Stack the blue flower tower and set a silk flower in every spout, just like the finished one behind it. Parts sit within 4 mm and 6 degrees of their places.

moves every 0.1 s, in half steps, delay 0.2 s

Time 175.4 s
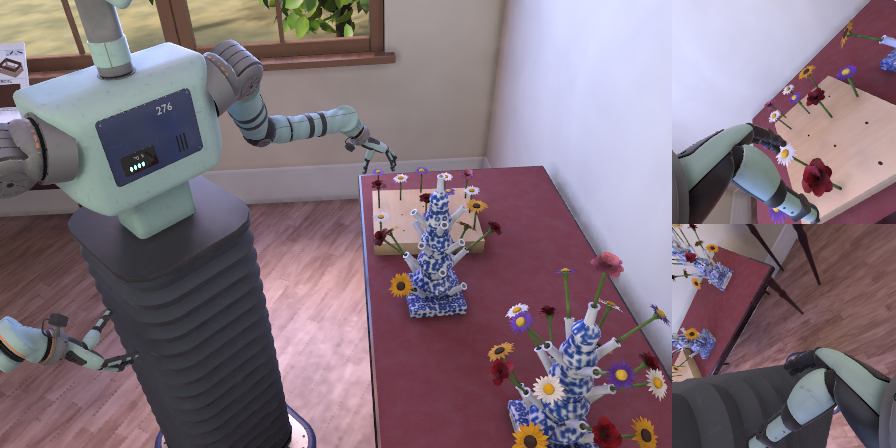C537 R384696426543523588537584460081t513490603i518589604m503590605e295625402 L523723613500600499401500488077t513505605i520416605m505416605e441662574

hold
hold
L501498496
L501496494
hold
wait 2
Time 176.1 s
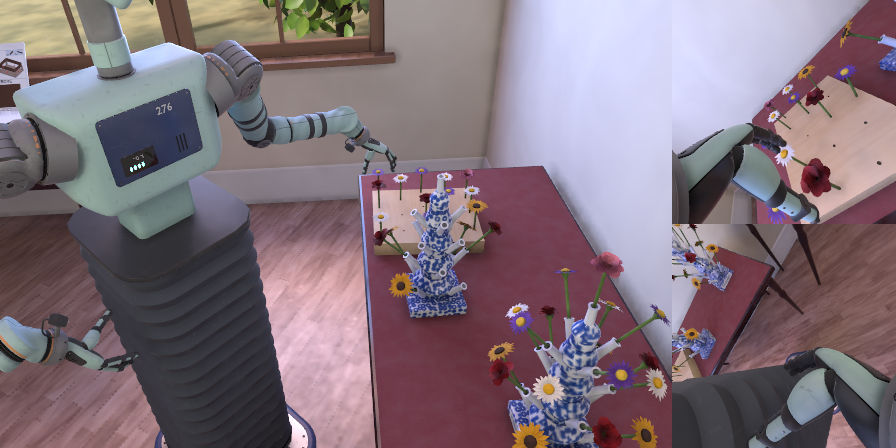C537 R384695426543523588537584460081t513490603i518589604m503590605e295625402 L523723612500600500401500488077t513505605i520416605m505416605e441663573

L502532499t500495500i500506500m500506500
L504564499t500489500i500512500m500511500
L504574499t500489500i500512500m500512500
L502572499t500499500i501500500m500501500
L502558499t500495500i500502500m500503500
L500542498t500497500i500502500m500503500
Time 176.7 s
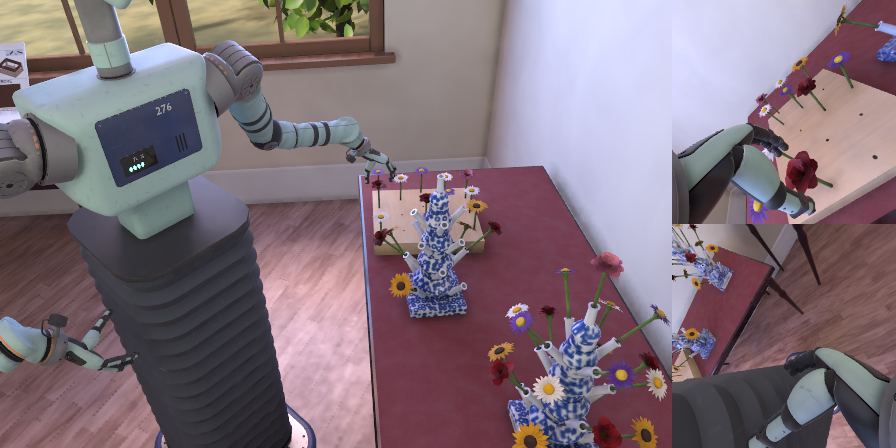C537 R384695426543523588537584460081t513490603i518589604m503590605e295625402 L524736613500600499401500488056t513495605i520427605m505426605e450665571

L500524498t500497500i500503500m500503500
L500510498t500493500i500505500m500505500
L500502498t500502500i500500499m500501500
Lt500496500i500502500m500503500
Lt500501500i500499500m500499500
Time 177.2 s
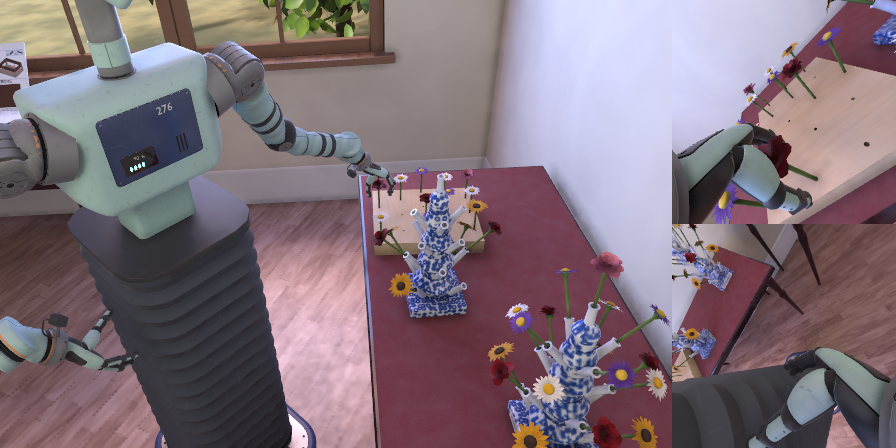C537 R384696426543523588537584460081t513490603i518589604m503590605e295625402 L524745612500600499401500488050t513491605i520429605m505429605e455665569

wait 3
Lt500497500i500505500m500505500
hold
Li500505500m500505500
Lt500497500i500505500m500505500
Lt500496500i500505500m500505500
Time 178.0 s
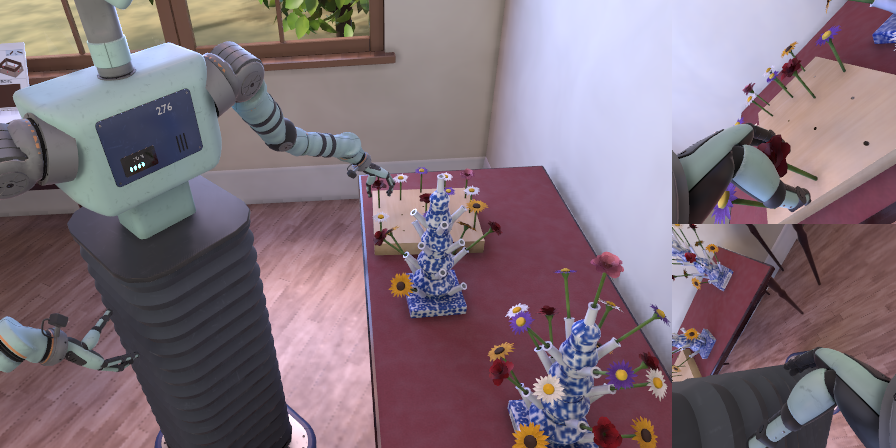C537 R384696426543523588537584460081t513490603i518589604m503590605e295625402 L524745613500600500401500488044t513490605i520433605m505433605e455665569

Li500505500m500505500
Lt500496500i500505500m500505500
Lt500495500i500505500m500505500
Lt500495500i500505500m500505500
Lt500494500i500505500m500505500
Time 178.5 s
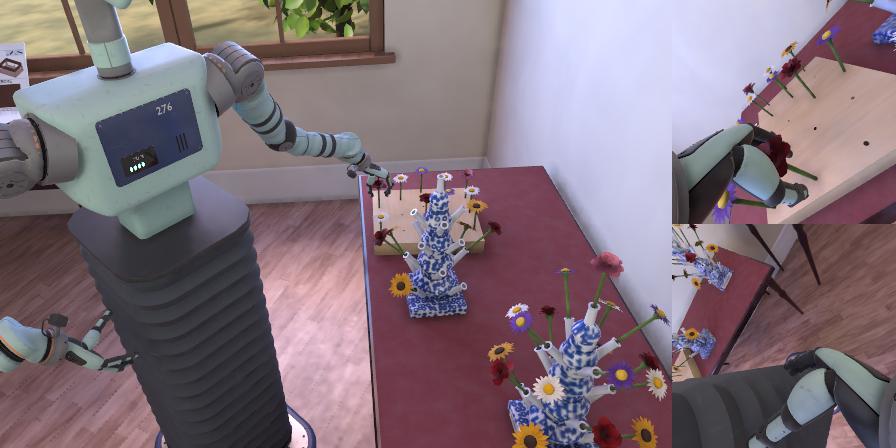C537 R384696426543523588537584460081t513490603i518589604m503590605e295625402 L524745613500600500401500488033t513485605i520440605m505440605e455665569

Lt500494500i500505500m500505500
Lt500494500i500505500m500505500
Lt500494500i500505500m500506500
Lt499493500i500505500m500506500
Lt499495500m500506500
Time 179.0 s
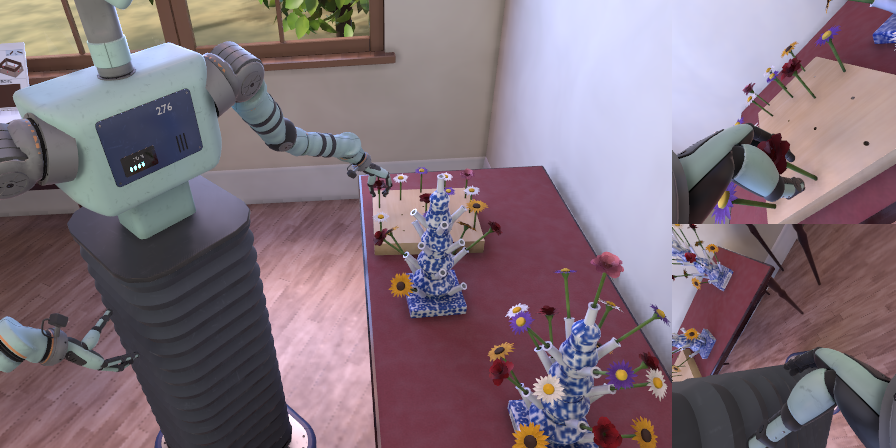C537 R384696426543523588537584460081t513490603i518589604m503590605e295625402 L524745613500600500401500488017t513477605i520447605m505447606e455665569

Lt500499500i500500499m500506500
Lt500500499i499500499m500506499
Lt501494498i499503499m500501499
Lt501489497i499505499m500501498
Lt501491498
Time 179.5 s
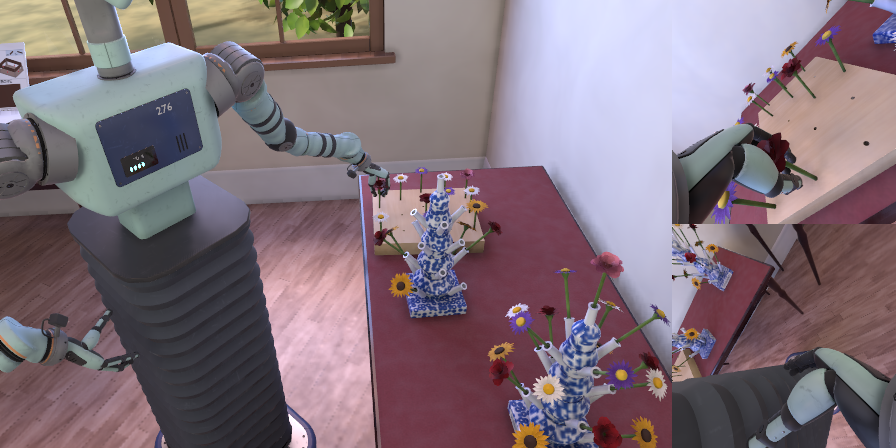C537 R384696426543523588537584460081t513490603i518589604m503590605e295625402 L524745613500600500401500488010t512475605i520449605m505456605e455665569

Lt500494499
hold
L500494498
L500486498
L500476498
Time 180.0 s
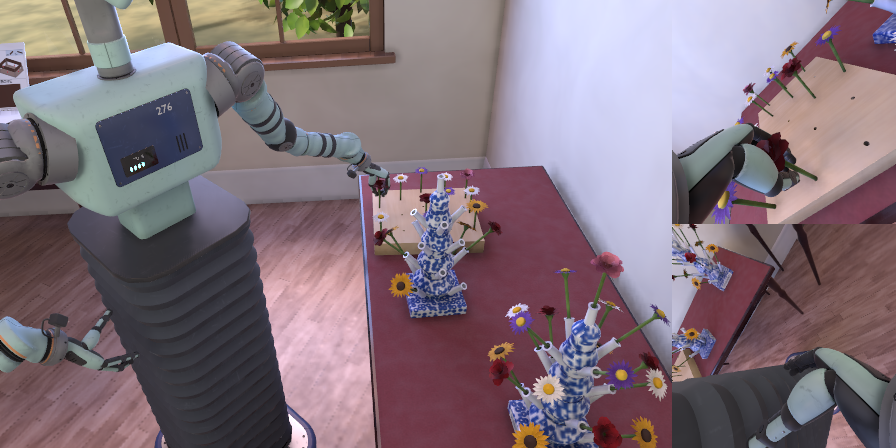C537 R384696426543523588537584460081t513490603i518589604m503590605e295625402 L524745613500600500401500488004t512469604i520450605m505457604e455665569

L500472498
L500468498
L500466498
L500460498
L500448498
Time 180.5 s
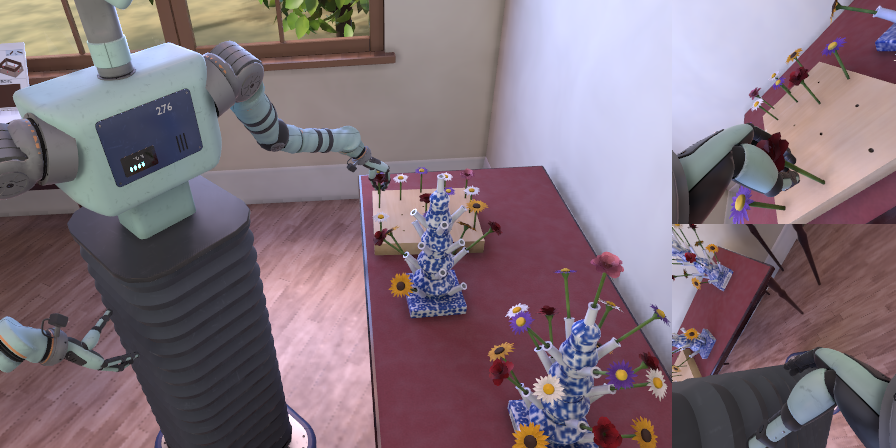C537 R384696426543523588537584460081t513490603i518589604m503590605e295625402 L524738613500600500401500488004t512470604i520450605m505457604e449664571

L508436485502504500500e472498506
L523428462506510501500
L536428443507514504500
L543434430509516506500
L549438423509516506500
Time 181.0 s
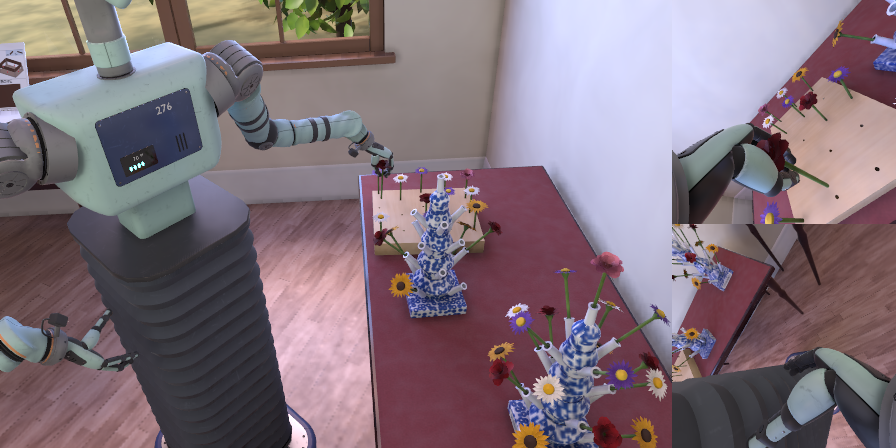C537 R384695426543523588537584460081t513490603i518589604m503590605e295625402 L527723607499600503400499493004t512469604i520450605m505457604e443664572

L552442420509516506500
L552446418509516506500e539502493
L550448417509516506500e546502488
L551448415509516506500e554500490
L553448416509518506500e560496487
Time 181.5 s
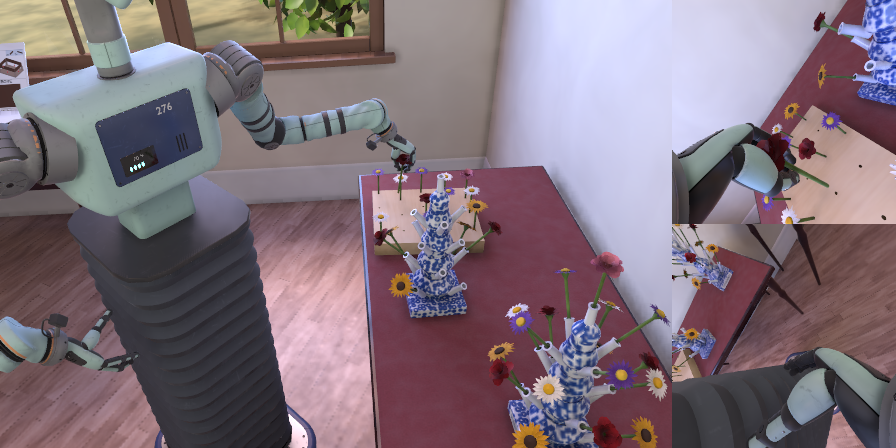C537 R384696426543523588537584460081t513490603i518589604m503590605e295625402 L541707587494599513400493507004t512469604i520450605m505457604e448664572

L553452416511518507500t499497499
L551454413511516507500
L551456413509516506500
L552458411509516506500
L552460411509516506500
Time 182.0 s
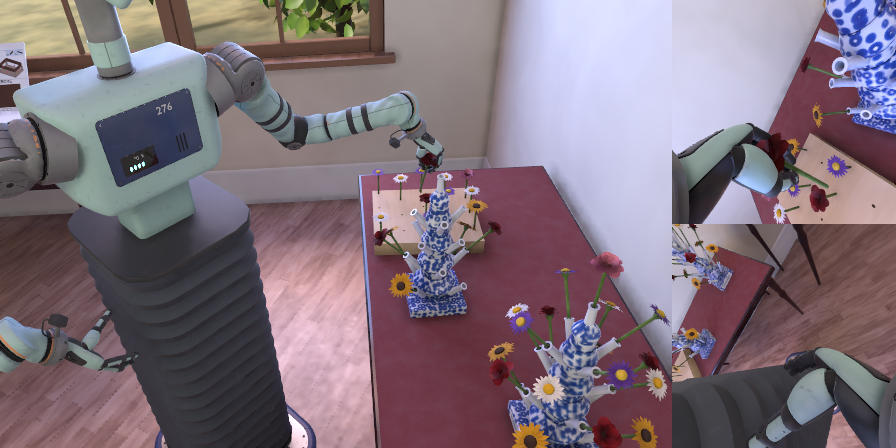C537 R384696426543523588537584460081t513490603i518589604m503590605e295625402 L555694564491597524403486522003t511469604i520450605m505457604e464663568

L550462409509516506500
L548466409509516506500
L548468409509516506500
L547472406509516506500
L545474404509516504500
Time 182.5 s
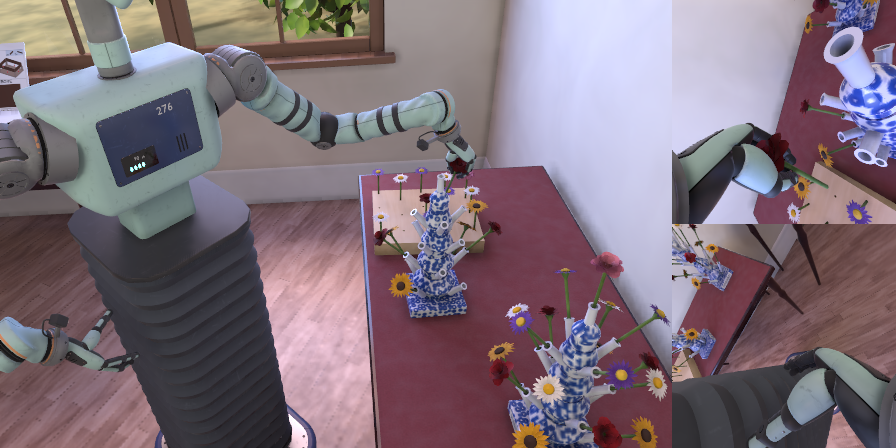C537 R384696426543523588537584460081t513490603i518589604m503590605e295625402 L571684538489593535410476536003t511469603i520451605m505457604e489656554

L544480401509516504500
L540486400509518504500
L532494399509518504500
L524502397509516506500t502497500
L512512396509516506500
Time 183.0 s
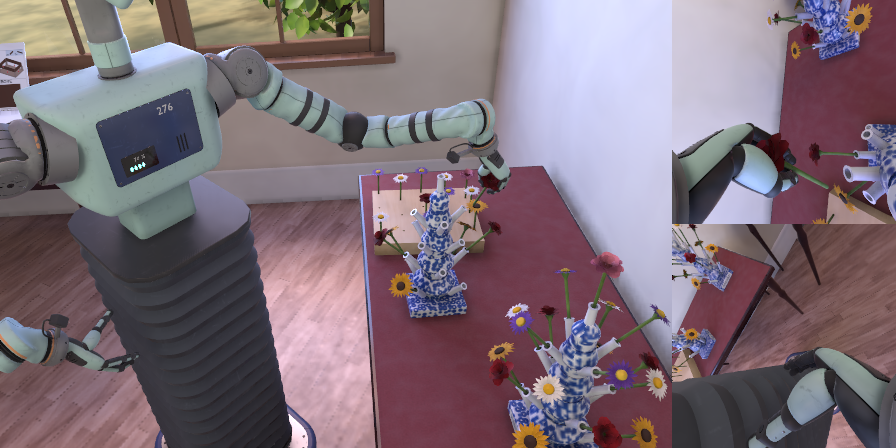C537 R384696426543523588537584460081t513490603i518589604m503590605e295625402 L583680512490588546418466546003t511469603i520451605m505457604e505648534

L493526398509518504500
L472538407507516504500
L453546421507516504500
L437552438509516506500
L422552455509516506500
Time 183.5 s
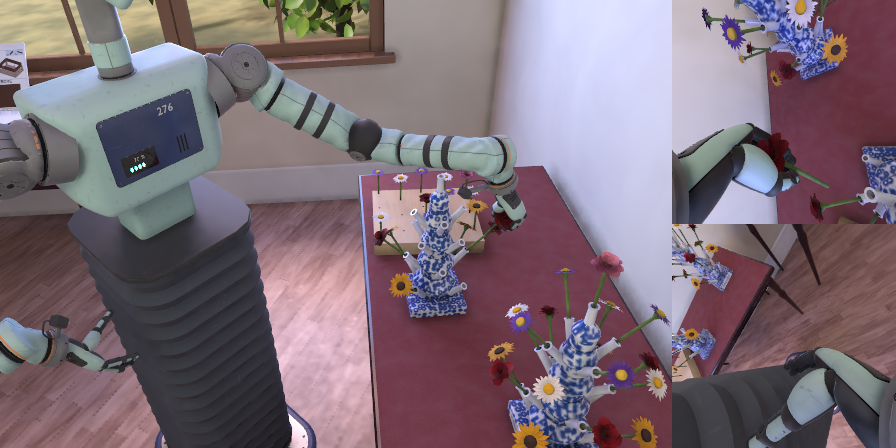C537 R384696426543523588537584460081t513490603i518589604m503590605e295625402 L581689485492583555428457554004t512470604i520450605m505457604e508645515

L413552467509516506500
L410552481509516506500
L425548497507514506500
L456540512505508505500
L481528518503504503500
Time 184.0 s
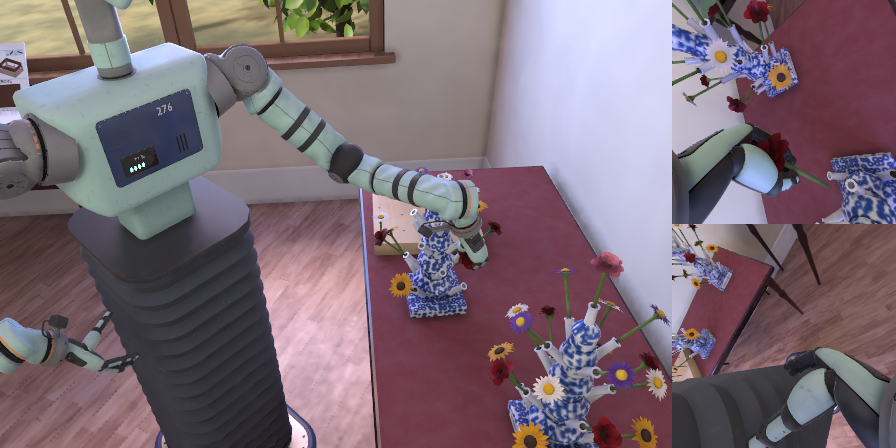C537 R384696426543523588537584460081t513490603i518589604m503590605e295625402 L559703477497578563439449561004t512470604i520450605m505457604e496659515

L495514513
L501504506
hold
hold
hold
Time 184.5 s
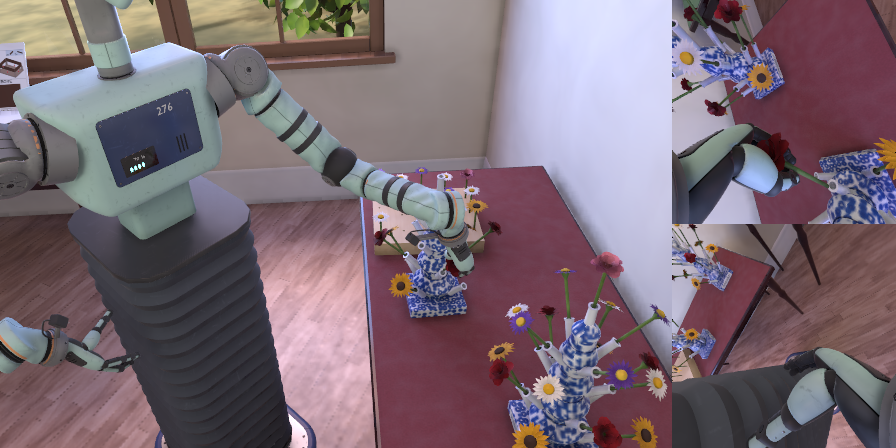C537 R384696426543523588537584460081t513490603i518589604m503590605e295625402 L557708479497577564441447561004t512470604i520450605m505457604e494661517

hold
hold
L499496506t500496499
hold
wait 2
L497500503496500499500
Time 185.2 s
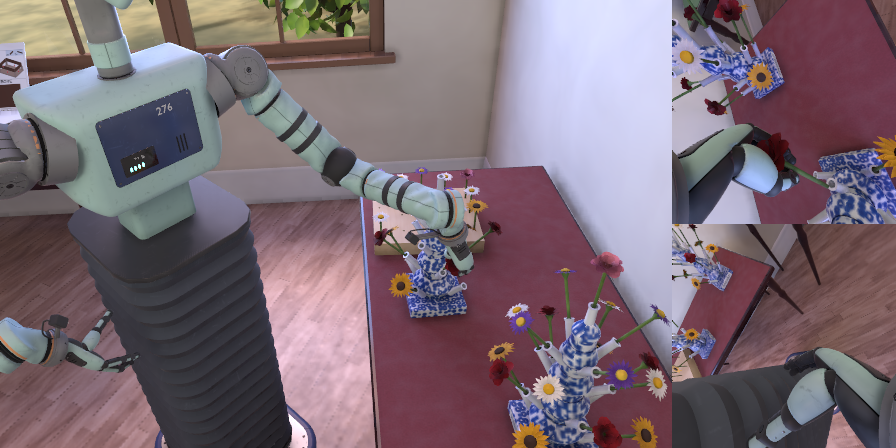C537 R384696426543523588537584460081t513490603i518589604m503590605e295625402 L557708480497577564441447561004t512469604i520450605m505457604e494661518

L499506506494500499500
L499510512494502499500
L498516516
L499522522498500500500
L500526527
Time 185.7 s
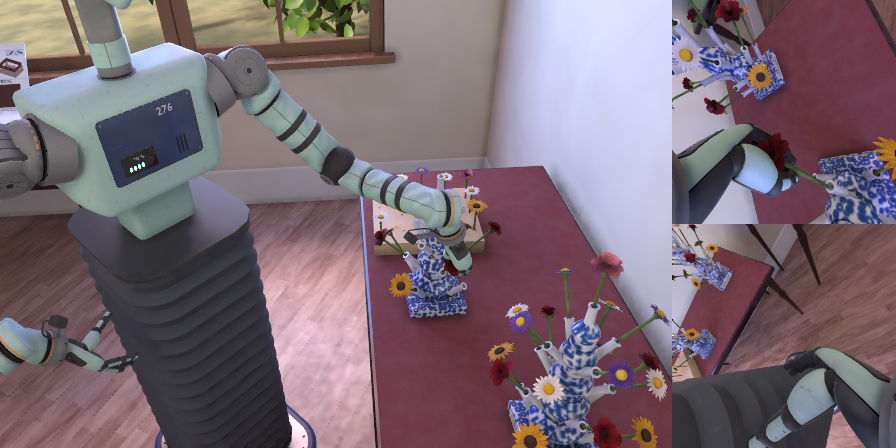C537 R384696426543523588537584460081t513490603i518589604m503590605e295625402 L556711482498579561441450563003t511469604i520450605m505457604e493662521

L498526524
L499522522
L500516516
L499510512
hold
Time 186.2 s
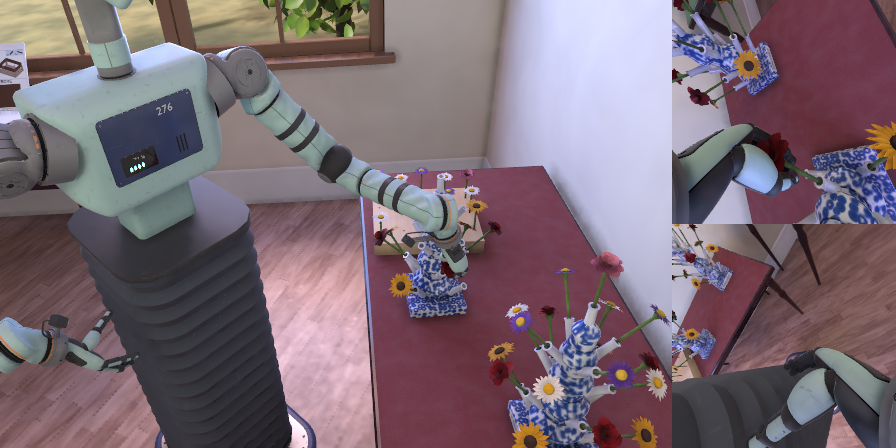C537 R384696426543523588537584460081t513490603i518589604m503590605e295625402 L556717488498579561441450563004t511469604i520450605m505457604e492663525

L500500502
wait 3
Lt500498500i500502500
Lt500501500i500499500
Lm500499500
Lt500501500i500499500m500498500
Lt500502500i500498500m500497500
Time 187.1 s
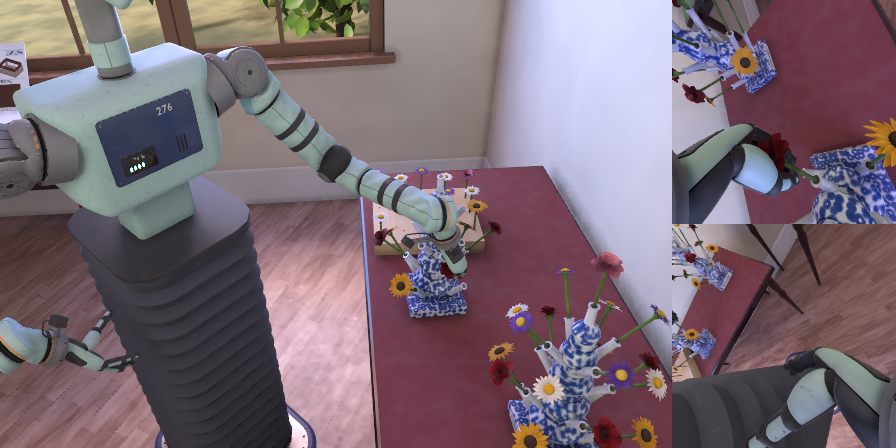C537 R384696426543523588537584460081t513490603i518589604m503590605e295625402 L556718488498579561441450563006t511471604i520449605m505456604e491663526

Lt500503500i500497500m500496500
Lt501509500i500491500m500488501
Lt502516500i500484500m500483502
Lt501518500i500482500m500482501
Lt501519500i500482500m500480501
Lt500514500m500483500
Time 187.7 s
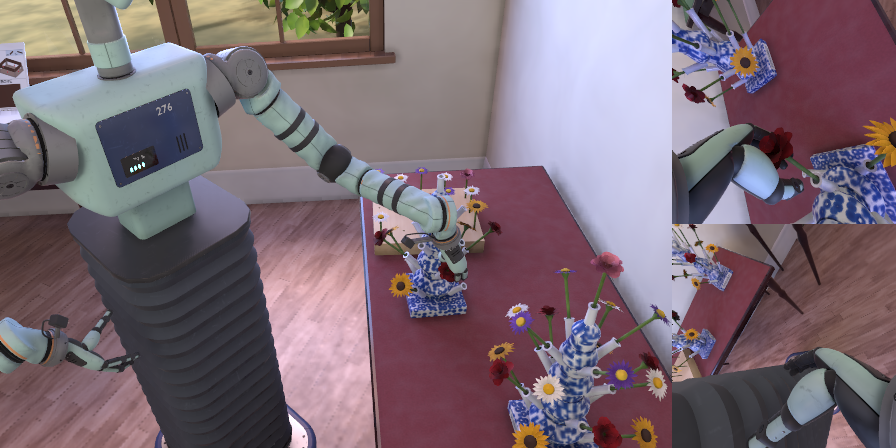C537 R384696426543523588537584460081t513490603i518589604m503590605e295625402 L556718488498579561441450563036t512485604i520434605m505439605e491663526

Li500494500
hold
hold
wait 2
L499486494t500501500i500499500m500499500
L500474484
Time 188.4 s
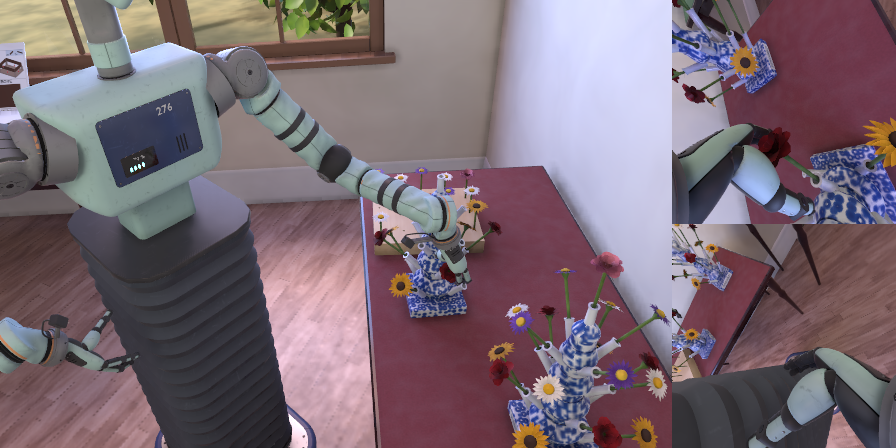C537 R384696426543523588537584460081t513490603i518589604m503590605e295625402 L556718488498579561441450563064t512499604i520423605m505423605e491663526

L500464473
L500458467
L501452461
L501450459
L501448459
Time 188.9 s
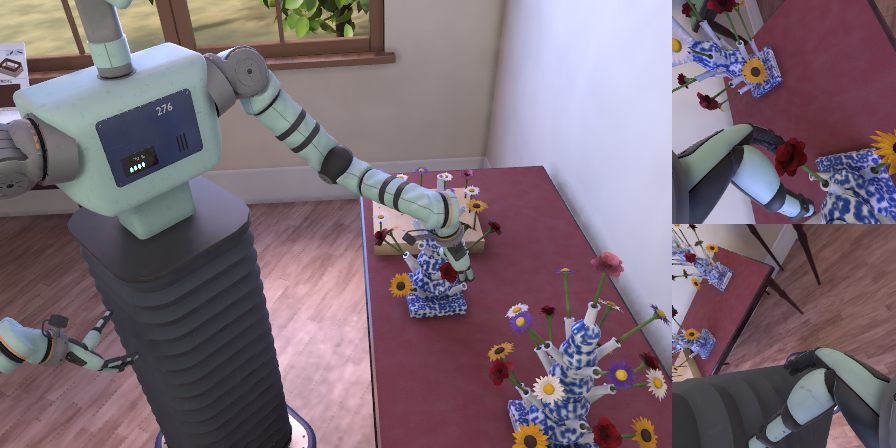C537 R384696426543523588537584460081t513490603i518589604m503590605e295625402 L556710482498579561441450563066t512500604i520422605m505422605e493662520

L498446463
L491442477498502501500
L484440498493506503500
L474448541489508502500
L464462582487510503500
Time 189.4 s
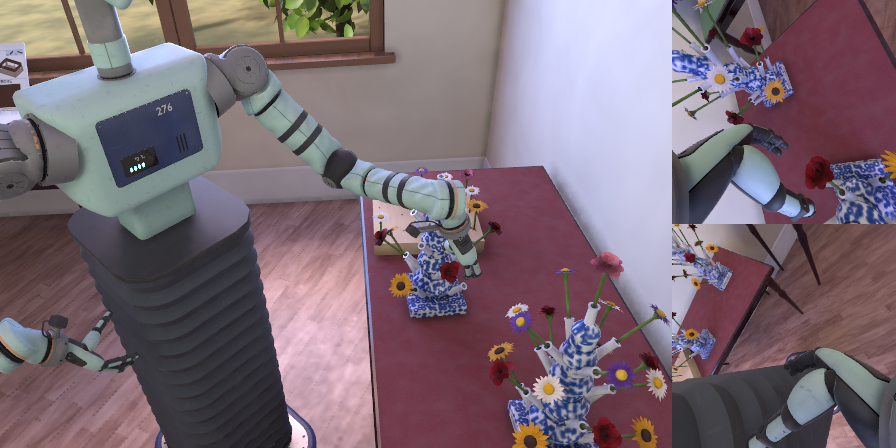C537 R384696426543523588537584460081t513490603i518589604m503590605e295625402 L556696473499580559442451565066t512500604i520422605m505422605e494661514

L462470602486512505500
L461474606486512505500
L463476606486510505500
L463478604486510507500
L463482604486512507500
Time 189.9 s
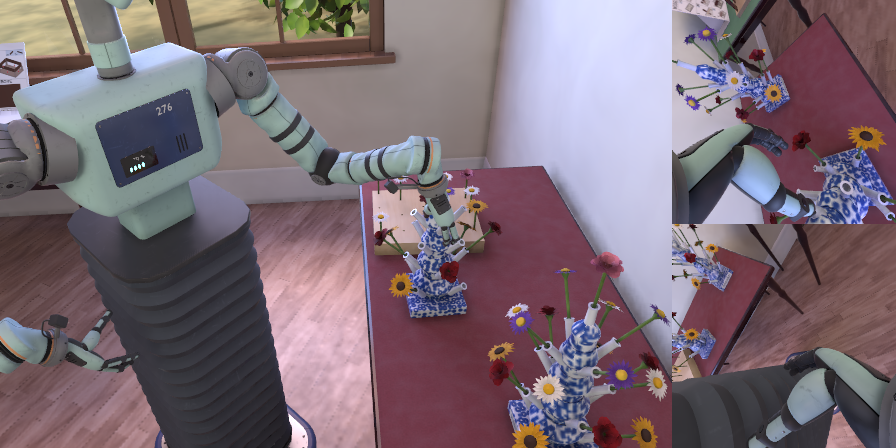C537 R384696426543523588537584460081t513490603i518589604m503590605e295625402 L546687495503588548450460577066t512500604i520422605m505422605e482668536

L463484604486512505500
L463488606486510505500e447498576
L465494607486510507500e443496567
L465498607486512507500e442492562
L463502604486512505500e442490556
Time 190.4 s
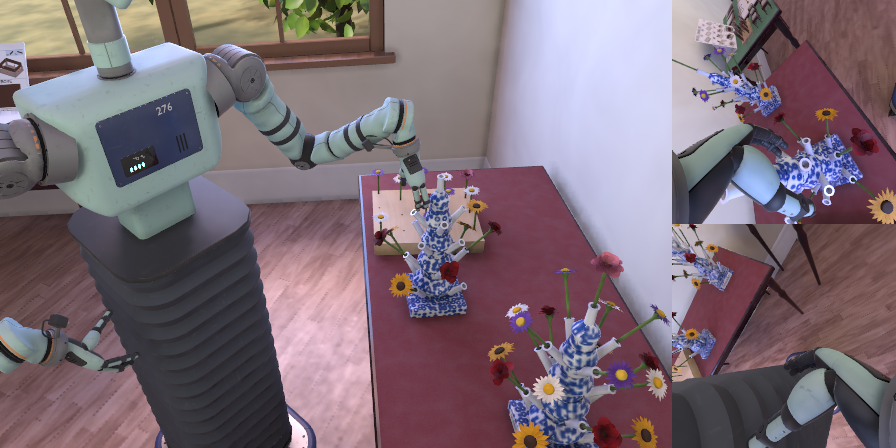C537 R384696426543523588537584460081t513490603i518589604m503590605e295625402 L535683522504594534460470587066t512500604i520422605m505422605e467669556

L463510604486510505500e442490548
L466518603486510505500e446490539
L466524601486512505500e452490530
L467532597486512505500e459490525
L468540593486512505500e469490519
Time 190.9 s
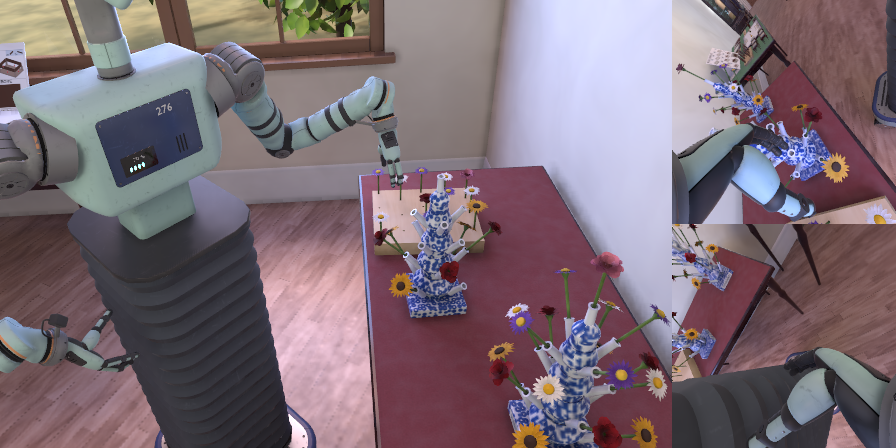C537 R384696426543523588537584460081t513490603i518589604m503590605e295625402 L525685547504598521470481594066t512500604i520422605m505422605e454667566

L470546592486512505500e480492514
L471554588488510506500e492494508
L473560580488510506500e503494507
L479554563491510504500e511496505
L485544546493508503500
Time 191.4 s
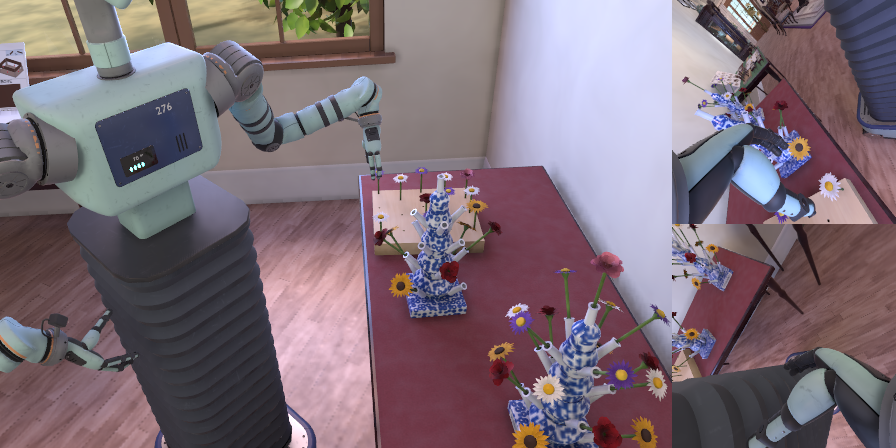C537 R384696426543523588537584460081t513490603i518589604m503590605e295625402 L514699575502600505483495598066t512500604i520422605m505422605e447664571

L492528527498504501500
L498510510
L500500500502500500500
hold
hold
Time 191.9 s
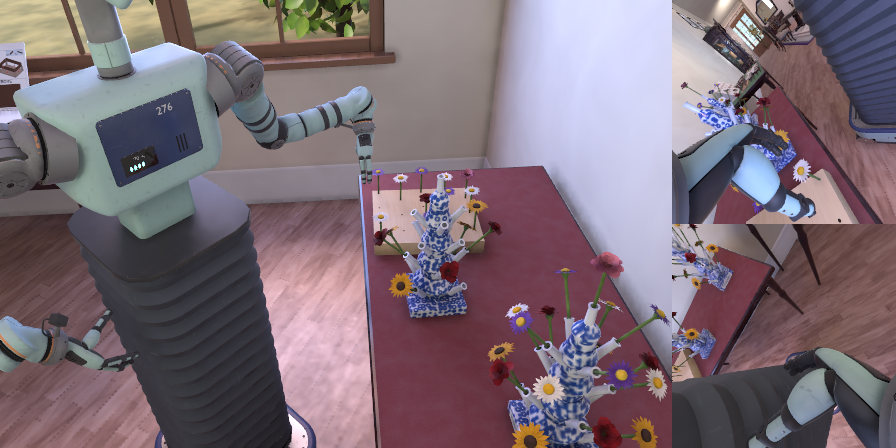C537 R384696426543523588537584460081t513490603i518589604m503590605e295625402 L511708584501600500488500599066t512500604i520422605m505422605e449664572

L502498499
hold
hold
B498505495
B494515485
B490525475
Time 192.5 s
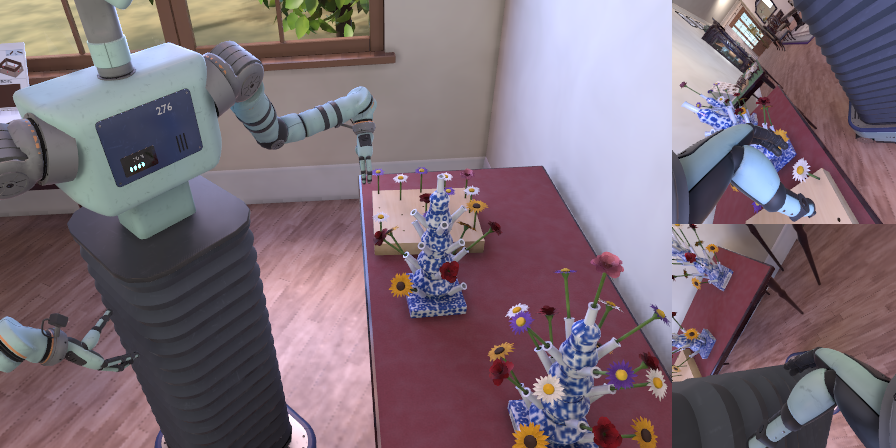C537 R384696426543523588537584460081t513490603i518589604m503590605e295625404 L511708584500600500488500599066t512500604i520422605m505422605e450664572

B487535465
B483544457
B481551450
B480556445
B478559441
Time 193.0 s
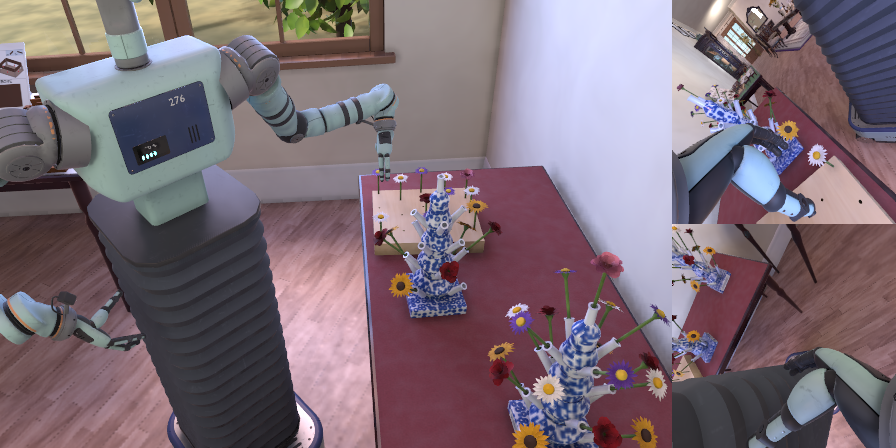C537 R385696446553522582532584456081t513490603i518589604m503590605e295625439 L531708586501600500500500600066t512500604i520422605m505422605e473664583

B478561439
B479561440
B479558442
B480554446
B482549452
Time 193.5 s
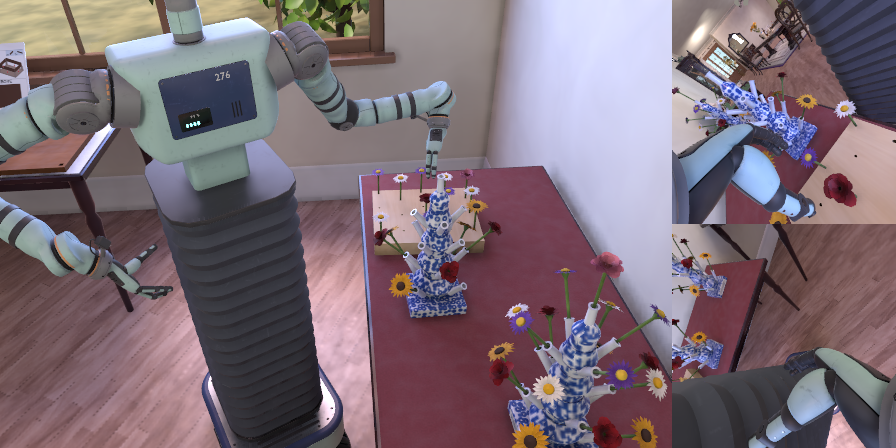C537 R394695481570523567521584450081t513490603i518589604m503590605e304625494 L568708585500600500523500597066t512500604i520422605m505422605e509664595

B485540460
B488531469
B491522479
B495511489
hold
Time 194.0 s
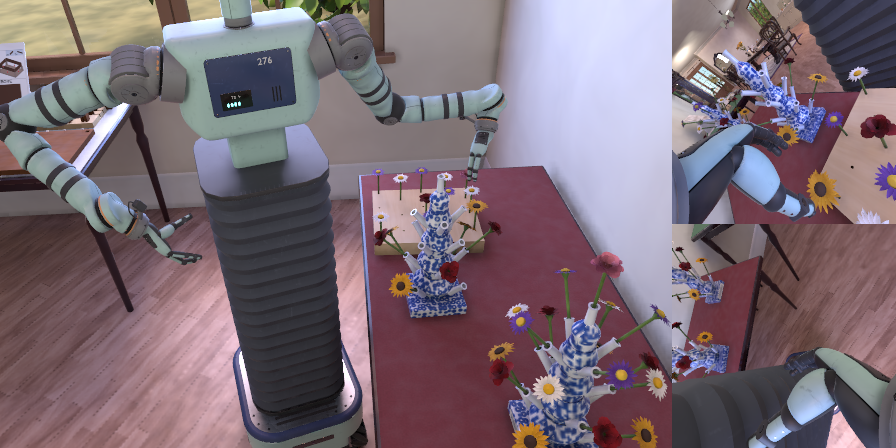C537 R405695503580523556513584447081t513490603i518589604m503590605e316625526 L593708579500600500538500593066t512500604i520422605m505422605e533664598

hold
hold
hold
hold
hold
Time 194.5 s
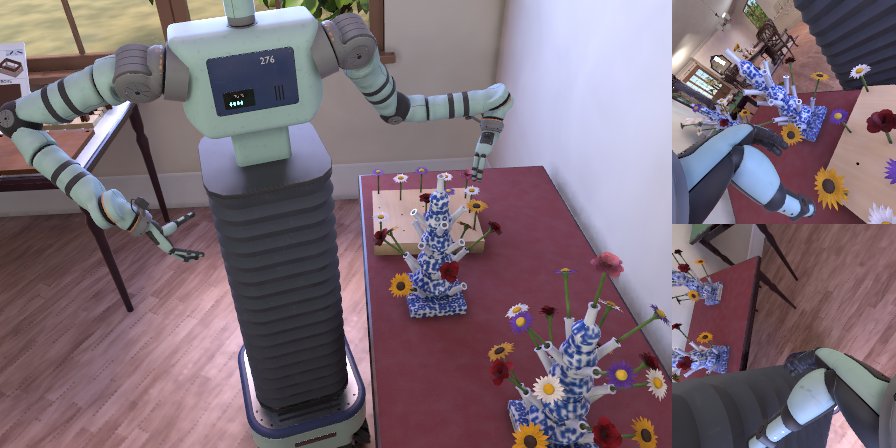C537 R404696504581522555513584447081t513490603i518589604m503590605e316625528 L593707578501600500539500592066t512500604i520422605m505422605e534664598

hold
hold
hold
L497522490
L498550488
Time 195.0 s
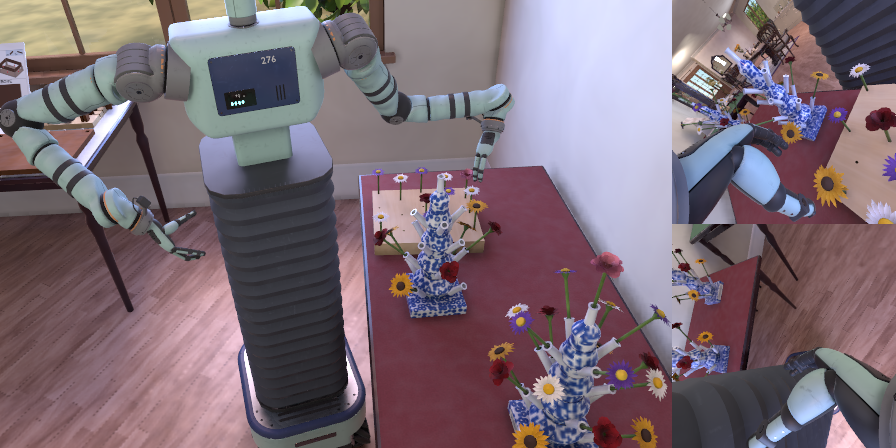C537 R405695505580523555512584447081t513490603i518589604m503590605e316625528 L594708578500600500539500592066t512500604i520422605m505422605e534664598

L499556490
L500546494
L501526496502502499500
L499506498
hold
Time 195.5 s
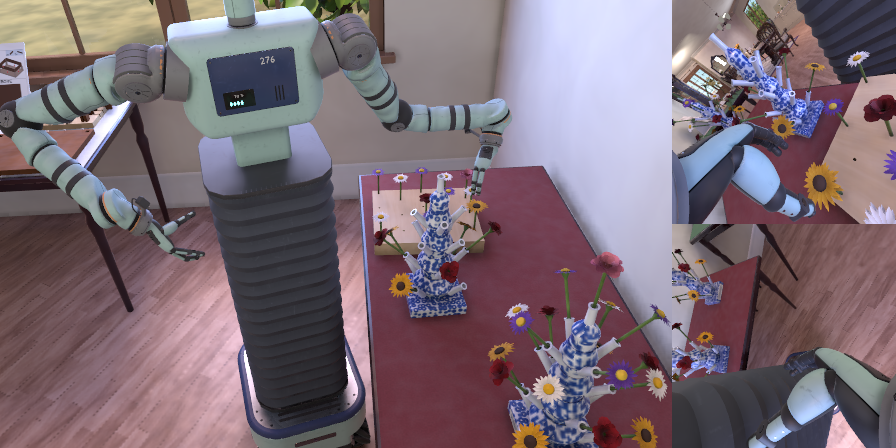C537 R405696504581523555512584447081t513490603i518589604m503590605e316625528 L594720576500600499539501592066t512500604i520422605m505422605e535667591

hold
hold
hold
L501498496
hold
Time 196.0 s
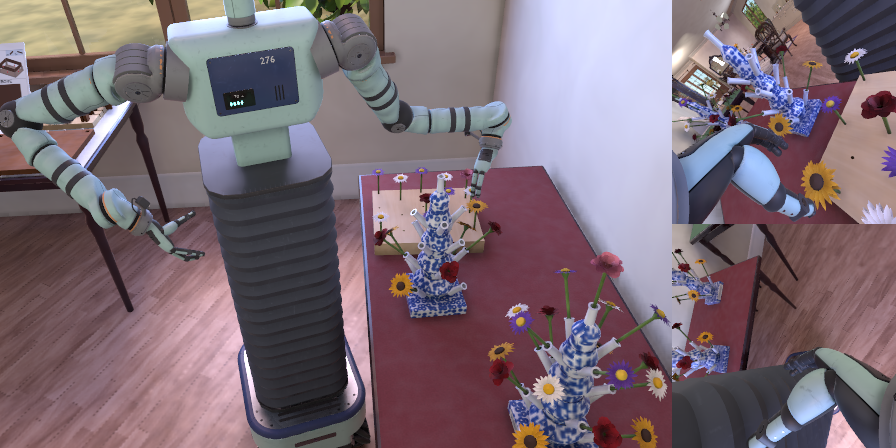C537 R405696504581523555512584447081t513490603i518589604m503590605e316625528 L593720576500600500539500592066t512500604i520422605m505422605e535667591

hold
L501498498
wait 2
L502518499t500499500
L502540499e511506474
L501548498
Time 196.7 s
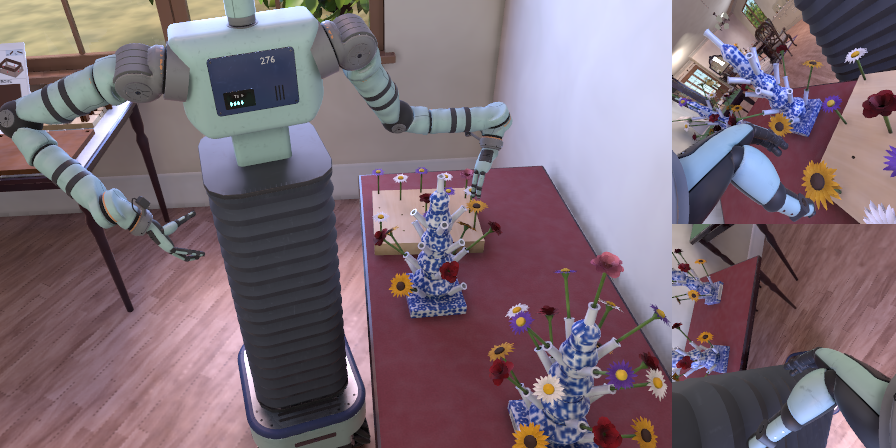C537 R405696504581523555512584447081t513490603i518589604m503590605e316625528 L594722576500600500539500592066t512500604i520422605m505422605e536667590

L501548498
L499538498
L500526500
L500514500
L499506498
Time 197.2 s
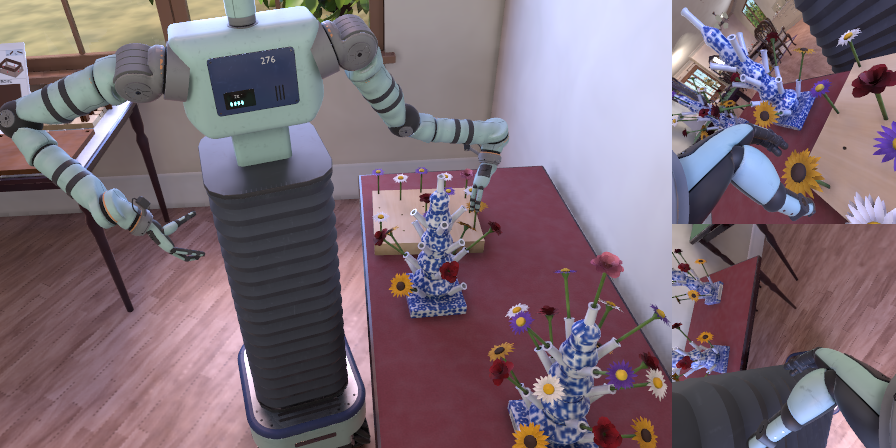C537 R405696504581523555512584447081t513490603i518589604m503590605e316625528 L594734576500600500539500592065t512499604i520422605m505422605e539667585

hold
hold
hold
Lt500495500i500505500m500505500
hold
Lt500495500m500505500
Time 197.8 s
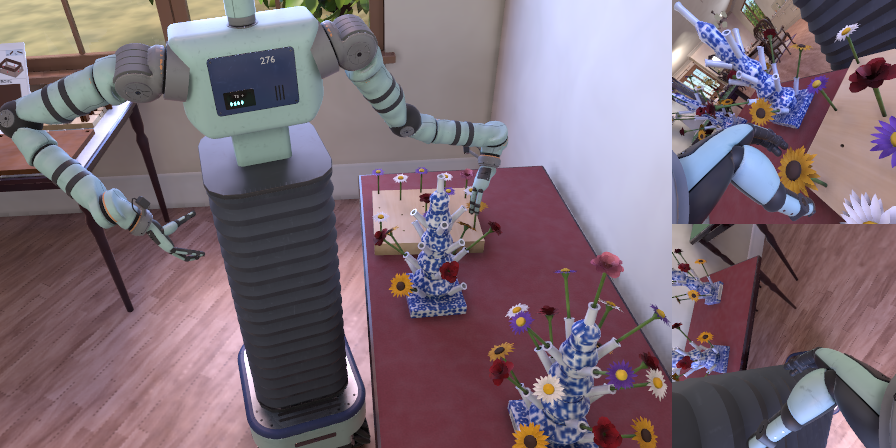C537 R405696504581523555512584447081t513490603i518589604m503590605e316625528 L594735576500600500539500592064t512499604i520423605m505422605e540667585

Lt500495500i500505500m500505500
Lt500495500i500505500m500505500
Lt501500500i499500500m500505500
Lt500497500i500501500m500501500
Lt501491500i499503500m500502500
Lt500484499i500506500m500504499
